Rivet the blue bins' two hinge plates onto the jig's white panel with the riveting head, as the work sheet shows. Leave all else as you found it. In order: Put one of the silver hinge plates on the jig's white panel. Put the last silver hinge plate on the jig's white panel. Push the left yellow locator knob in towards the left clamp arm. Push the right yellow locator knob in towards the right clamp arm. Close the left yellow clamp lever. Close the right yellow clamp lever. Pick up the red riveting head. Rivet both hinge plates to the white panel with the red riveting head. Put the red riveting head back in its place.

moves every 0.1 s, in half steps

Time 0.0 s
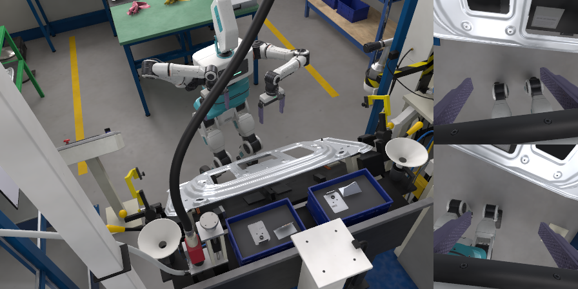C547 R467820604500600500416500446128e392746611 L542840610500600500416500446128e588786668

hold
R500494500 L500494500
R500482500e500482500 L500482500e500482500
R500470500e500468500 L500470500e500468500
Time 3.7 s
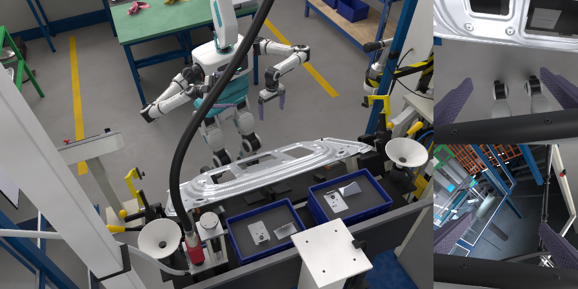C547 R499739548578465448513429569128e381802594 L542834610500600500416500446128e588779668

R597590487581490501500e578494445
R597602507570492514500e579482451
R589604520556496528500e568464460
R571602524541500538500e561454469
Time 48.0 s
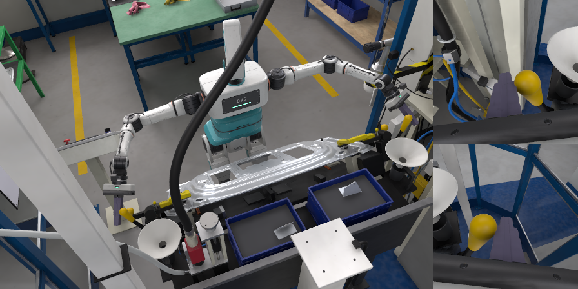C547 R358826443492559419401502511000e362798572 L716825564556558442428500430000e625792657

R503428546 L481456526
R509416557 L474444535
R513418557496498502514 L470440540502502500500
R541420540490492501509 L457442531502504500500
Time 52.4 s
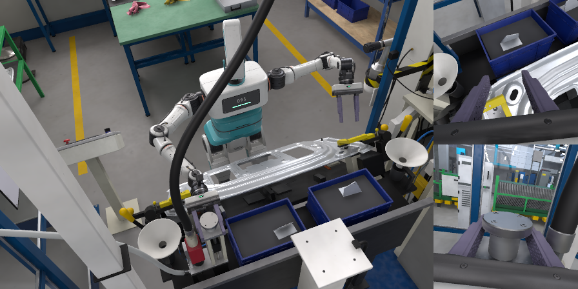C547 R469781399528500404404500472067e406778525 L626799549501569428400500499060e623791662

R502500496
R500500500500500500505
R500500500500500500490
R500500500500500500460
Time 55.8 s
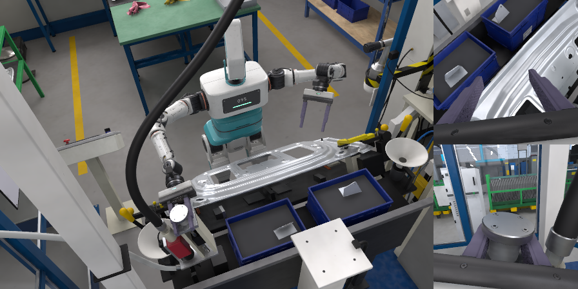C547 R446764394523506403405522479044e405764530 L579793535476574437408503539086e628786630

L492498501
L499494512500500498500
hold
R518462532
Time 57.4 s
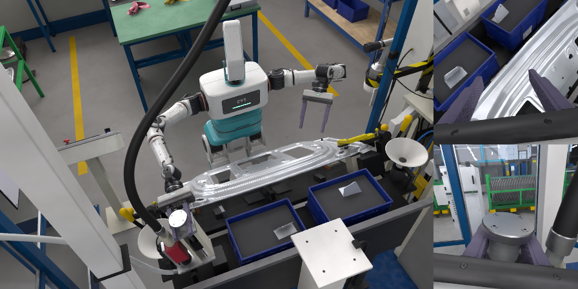C547 R445767393523505403405521478044e403767530 L578793534476575438408503540086e628786629

R514438537500496504500e501454522 L480494504500506500500
R523420546499494506500e497452525 L472492503500508500500
R528404553497494510500e497448527 L468490504500508500500
R531398559496494515500e495448527 L464490502500510500500
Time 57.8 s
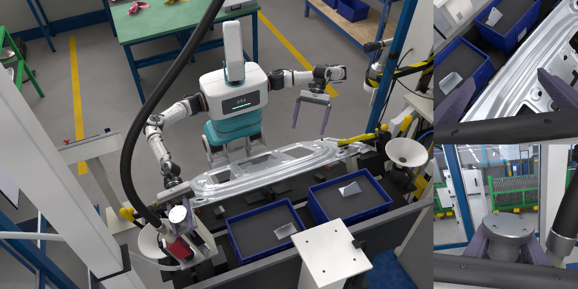C547 R446761396525505403406524477044e402764532 L572793532473575440410503544118e627785624

R529400559493492511500e489460525 L460490501500510498500
R527402561493494513500e487466526 L453490497500512498500
R528408569495494511500e483474526 L445488498500514500500
R533414579497494506500e479474529 L439488497502516500500
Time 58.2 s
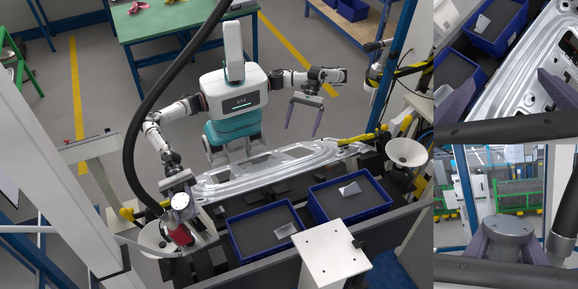C547 R450752403529503404407523473044e398763535 L562791530468577444415503552118e625782615

R538418584498494504500e477472531 L439488495502516498500
R538422590500496502500 L437488495500516498500
R539426594500496500500 L435486495500518500500
R539430594500496498500 L435486493500518500500
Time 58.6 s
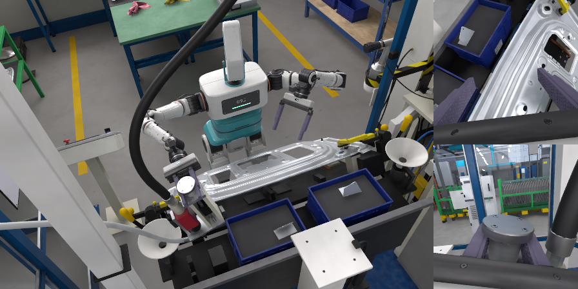C547 R455747417531503405408526471044e391763540 L547790526463578450422503563118e620779602

R536432590498496498500 L437488491500518500500e468480449
R533432593498496500500 L435488493500516498500
R529432595496496502500 L435486493500516498500
R526434602496496504500e483480530 L435484495500518500500
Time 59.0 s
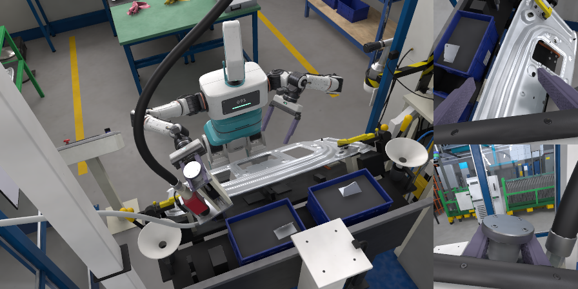C547 R461745432534504406410532469044e385764545 L532788522458580457431503573118e612774591

R524438604496498504500e483480530 L435486495502518500500
R524438604494498505500e483484528 L437486493502516500500
R522438604494496505500 L437486493500516500500
R520440602 L441488495500516500500
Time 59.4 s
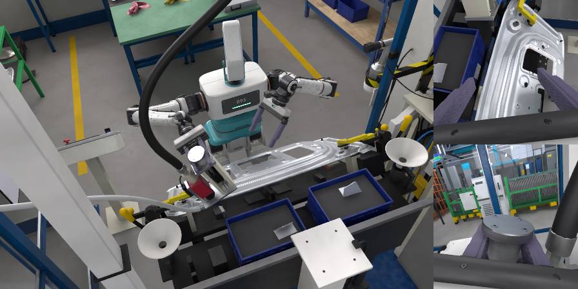C547 R464744449535504406412535469044e380765551 L517786518453581465442501581118e601771580

R520444602493496507500 L443488496500516498500
R520450600495496507500 L447488496500514498500
R519460598503496510500 L449488498498514500500
R519458596 L458488501498512500500
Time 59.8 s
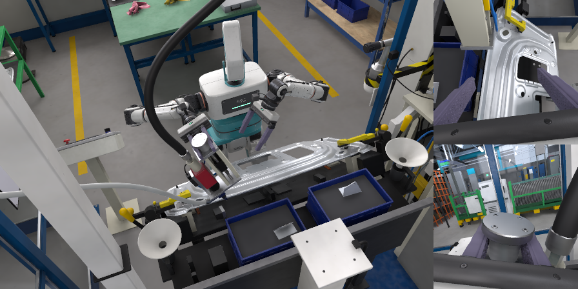C547 R467744466537500407413535465044e375768554 L505784515451582472452501588118e590769572

R517454593 L466488502500508500500
R512454587501498512500 L470488503500508500500
R511460579 L474490503498508500500e477490493
R507462564e506478503 L478492504498506500500
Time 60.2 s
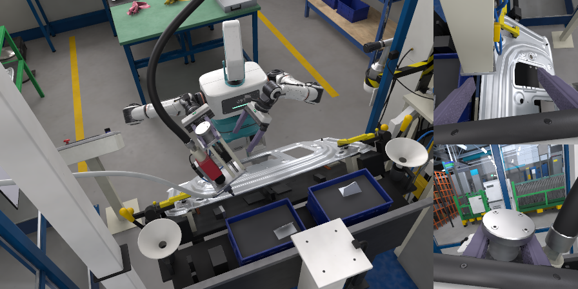C547 R470745481538500408414536464044e374768556 L497783513449583476458500591118e583767569

R508464551e510482497 L482492504
R504460534e510484497 L491494505498502500500
R502458518
hold
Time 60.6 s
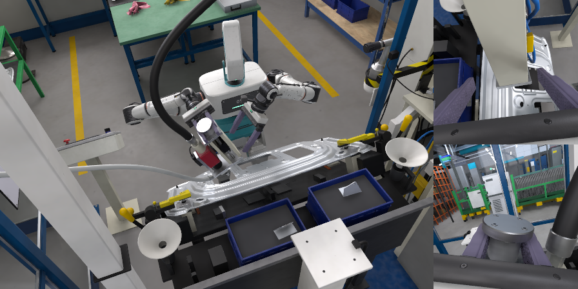C547 R470746487538504408414538466044e375768556 L494783513449583477460501592118e580766568

R505454511
R504454516493498511500
hold
L503494512
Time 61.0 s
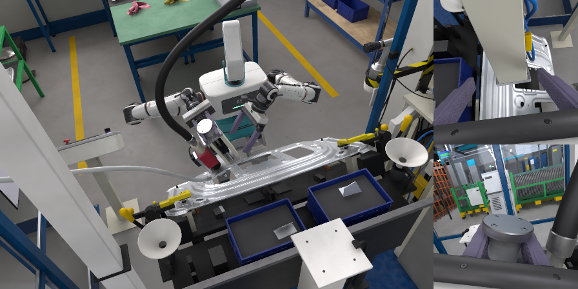C547 R470747486538507408413536467044e375768555 L495783513449583477460501592118e581766568

L506494513
L506492515
L506492515
hold
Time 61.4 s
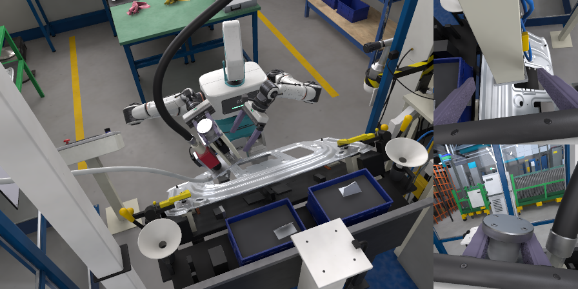C547 R471746486538505408414537466044e375768556 L495782514449583477460501592118e581766569

hold
hold
hold
hold
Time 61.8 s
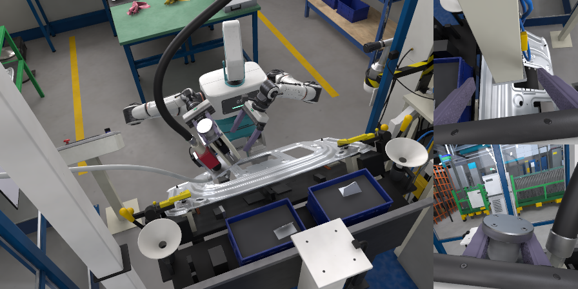C547 R471746486538504408413536466044e375768556 L495782514449583477460501592118e581766569

hold
hold
hold
hold
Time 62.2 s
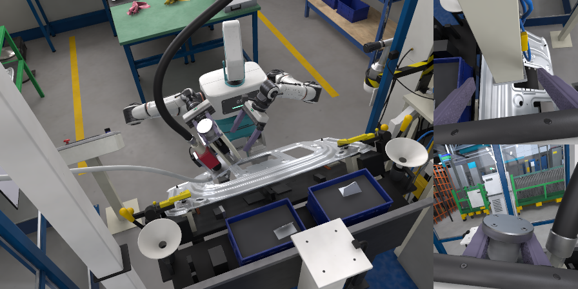C547 R471746486538505408413537466044e375768556 L495782514449583477460501592118e581766569

hold
hold
hold
L493518507502500500500
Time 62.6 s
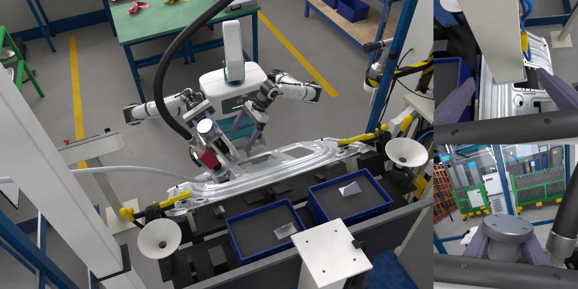C547 R471746486538505408413537466044e375768556 L495782514449583477460501592118e581766569

L480542504502500500503
L470564501502500500500
R502450516 L466576500504500502500
L466576500504500502500
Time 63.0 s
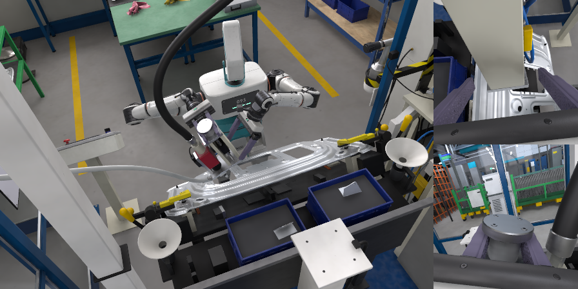C547 R471746486538505408413537466044e375768556 L489796513449584480460498592121e579773565

L468568500502500500491e486528487
L472556499
L476544499500500500489
L480536498
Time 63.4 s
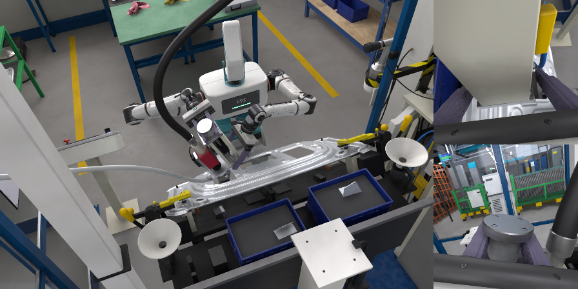C547 R470746486538505408413537466044e375768556 L482810511449584482460496592110e576778563

L482530500
L490516503
hold
hold
L503496508498500500460
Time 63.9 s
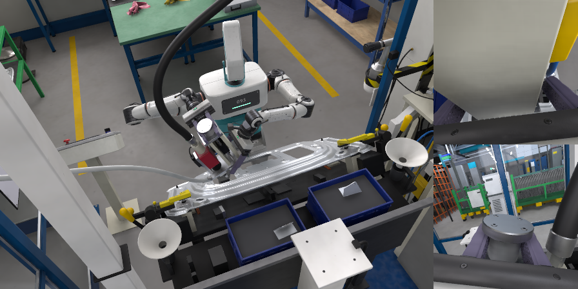C547 R470746486538505408413537466044e375768556 L479814510449584482460496591110e574781562

L503496508498500500460
L503496508498500500460
L503494508
L501494510500500502460
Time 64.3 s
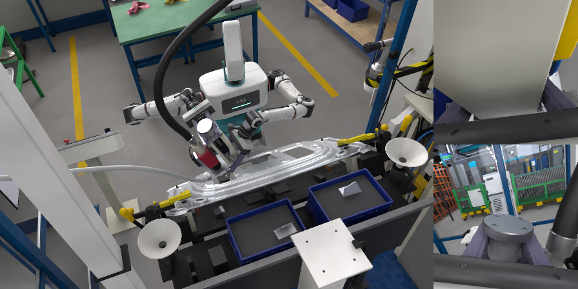C547 R470746486539505408413536466044e375768556 L479815510450584481460496591090e574781562

L503494508498500500490
L503494508498500500490
L503494508498500500490
hold
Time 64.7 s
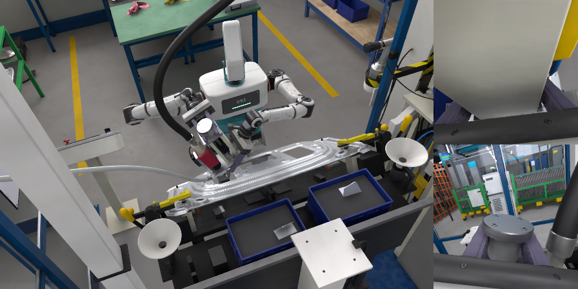C547 R470746486539505408413537466044e375768556 L479815510450584481460496592090e574781562

hold
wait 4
L503494506
hold
hold
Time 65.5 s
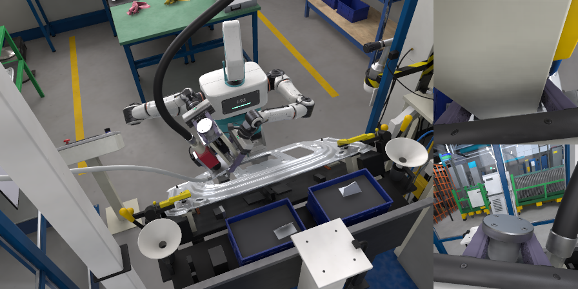C547 R470746486539505408413536466044e375768556 L479815510450584481460496592090e574781561

hold
R521448522485502512500 L512494499494502505500
R539442528480504516500 L523492489489504507500
R558440534476504519500 L534490482483504510500
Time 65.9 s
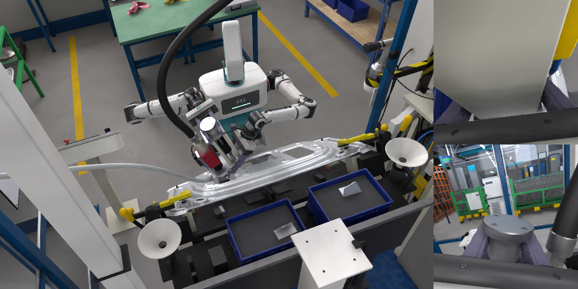C547 R475745488536501407412532466044e377765554 L482814507446581478462500593090e577783562

R567440537474504521500 L536488478481504512500
R571442538472504521500e564426483 L535486476480504514500
R571444538472504523500e569426488 L535484476479504512500
R571446538472506521500e573432490 L535482476479506512500
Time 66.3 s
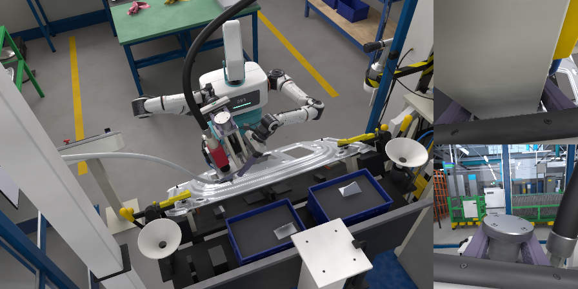C547 R489741492533490406408518466044e390752548 L490814501438572469466511593090e587789566

R571450538474506521500e577438491 L534482476481506512500
R571454538474506523500e580442495 L534480476481506512500
R573456538474506523500e580446499 L532478476481506514500
R575460538474506523500e583452505 L532478476480506514500
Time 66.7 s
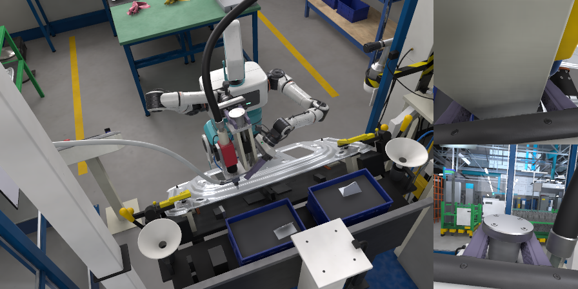C547 R503740497529478407405505469044e409741545 L497812494431561462469522593090e593796570

R575462538474506523500e584458509 L532476476480504514500
R575466536474506523500e584464511 L530474477480506514500
R575468536474506523500e582468515 L527472475480506514500
R575470536476506523500e580474517 L527470475480504514500
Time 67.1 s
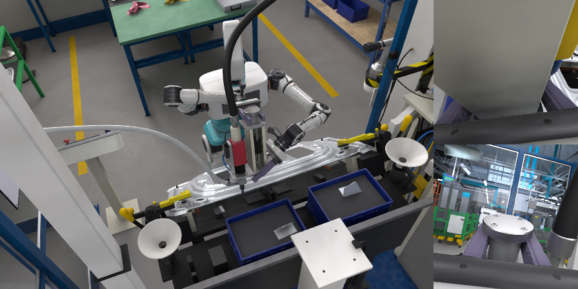C547 R517740501527466410404493474044e429735544 L505810488424549458471533590090e597804574

R577474536476506523500e579480519 L528468477480504514500
R577476536476506523500e577484521 L526466477480504514500
R576480534477506525500e573488526 L526466477480504516500
R576482534477508525500e571494526 L525464475480504516500
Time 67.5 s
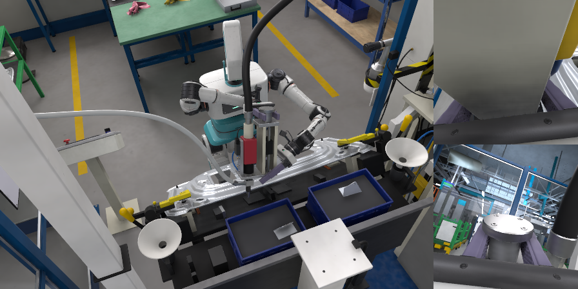C547 R532741505526455415404481480044e448734546 L513808482418535456473544586089e598811576

R574484532477508525500e567498527 L522464477481504514500
R564484529480506522500e553496526 L516464480485502514500
R549482527486506520500 L507466487489500513500
R531478523492504517500 L497468494
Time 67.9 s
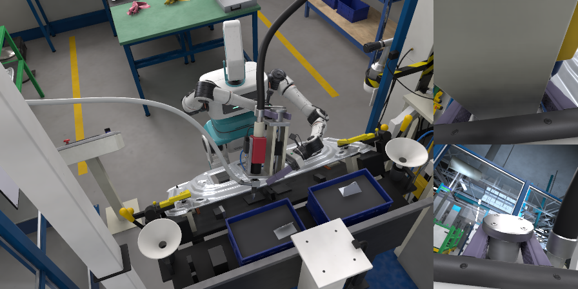C547 R542743507526447419405473486044e463737549 L519806478414526457474551582090e596815576

L490472497499494508500
hold
hold
hold
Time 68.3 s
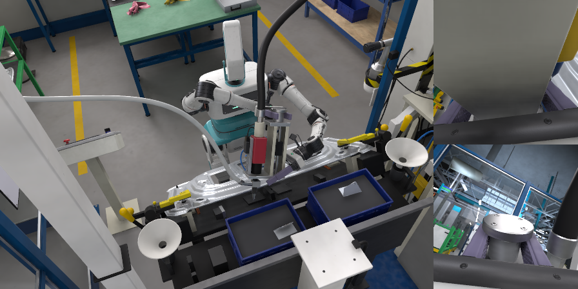C547 R542744507527447419405473486044e463737549 L519806478414526456474551582090e596815576

hold
B497500495
B489500485
B480501471
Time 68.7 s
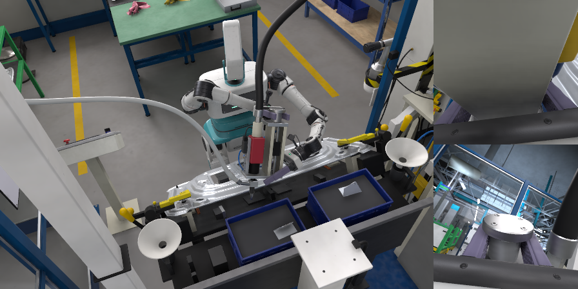C547 R538744508525448418404473488044e461737551 L514806479413526459476551583090e595815575

R502470522 L479470506499496506500 B472501459
L479470506 B465502448
L480472504 B458502440
B454503433
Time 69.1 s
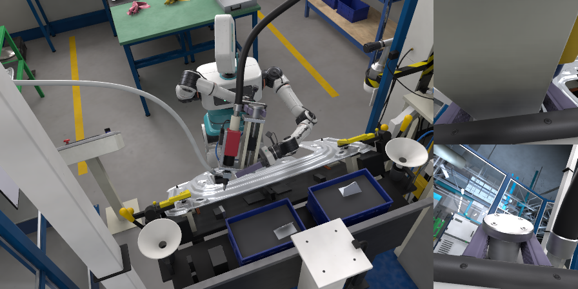C547 R513744517511448415404473504044e446737570 L484806493407526474490550586090e581815574

R509470523 B451503428
B449503426
R512472519497506512500 B449503426
B451504428
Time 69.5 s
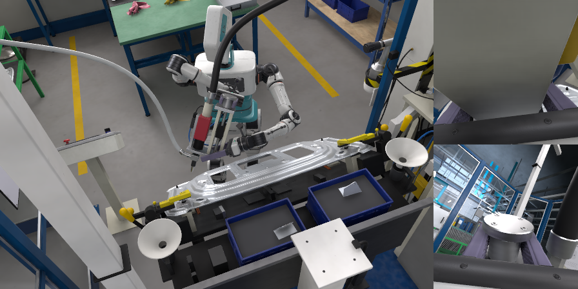C547 R482744536492449415407472525044e429737604 L449806521403526496510550586090e562815577

B455504433
B459503440
B465502448
B472501458
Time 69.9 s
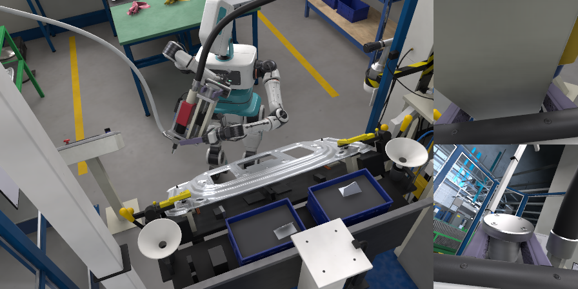C547 R463744556477449417413472541044e421737633 L427806547404525513525550583090e548816582

R519472512 L494474501 B480500470
L496474498 B489500483
R523474509 L498474498 B496500496
B497500509
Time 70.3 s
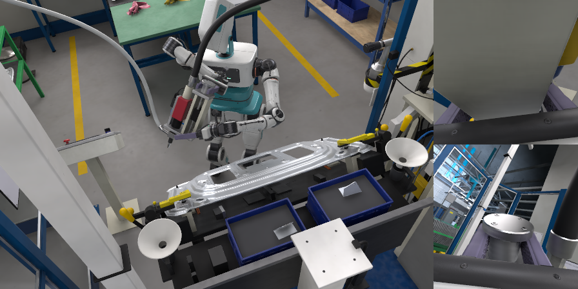C547 R460744561474449418415472545044e420737643 L423806553405525517528550582090e543816584

B494500520
L494472505 B489500530
L497470506 B485499539
R520470518499504512500 B481499548
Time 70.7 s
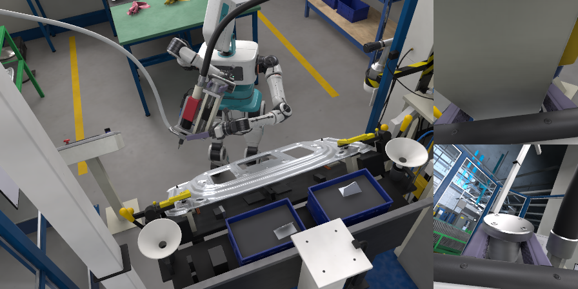C547 R474744563483449416411472536044e426737641 L439806552404526507520550585090e553816593

B478499557
L494470503 B476499564
R518470520 B474498570
L494470503 B473498574
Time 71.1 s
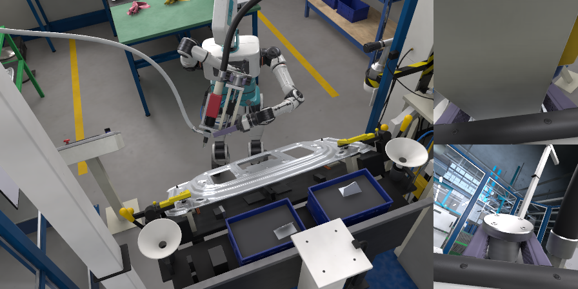C547 R502744574500448415405472517044e438737640 L470806555404526488502550587090e573815618

R514472520 B472498576
B471498577
B471498577
B472498576
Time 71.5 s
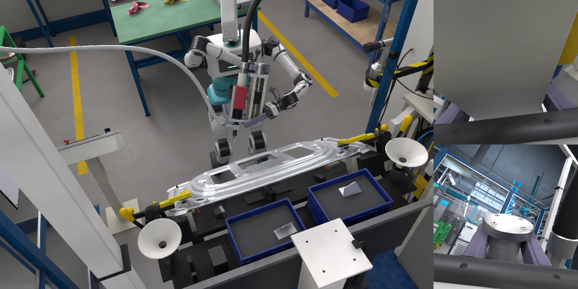C547 R531744593519447417404473495044e454737642 L505806567410527466483551584090e590815652

B474498572
R510474519 B476498567
B478499560
L487472493 B481499552
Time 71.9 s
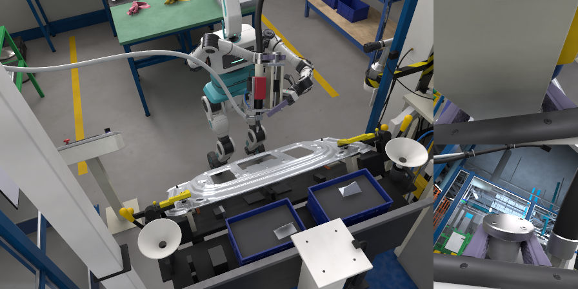C547 R552743614535447423407473476044e467737646 L531806583418527450468551580090e598815684

R506474519 B484499544
L485472490 B487500535
B491500524
R506474517 B495500513
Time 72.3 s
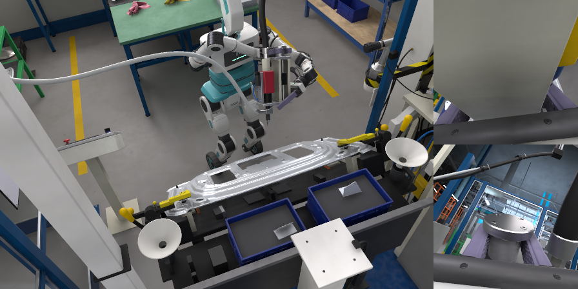C547 R560743625542447426409473468045e474737650 L542806593423528443461551577090e599814701

R504474516495504513500 L487472489 B501500506
B510500507
B521500516
B533501527
